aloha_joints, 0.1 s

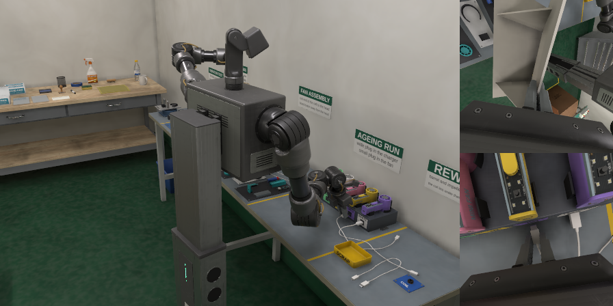R joints 17 -2 -34 85 54 -83 -11, 543 -133 838, 34 -5 -94, -15 -99 0, 15. L joints 142 69 -138 116 -83 46 -88, 333 416 1198, -31 -39 -87, -54 -67 50, 3. Torso joints 872. Base. Camera -773 -1149 1782, 53 76 -38, 82 -57 -1
[2.476, 1.204, -2.400, 2.028, -1.454, 0.799, -1.528, 0.02, 0.303, -0.040, -0.597, 1.482, 0.934, -1.448, -0.185, 0.13, 0.872, 0.000, 0.000, 0.000]

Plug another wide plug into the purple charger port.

[2.477, 1.204, -2.400, 2.026, -1.456, 0.804, -1.530, 0.00, 0.308, -0.046, -0.583, 1.473, 0.924, -1.445, -0.189, 0.00, 0.872, 0.000, 0.000, 0.000]
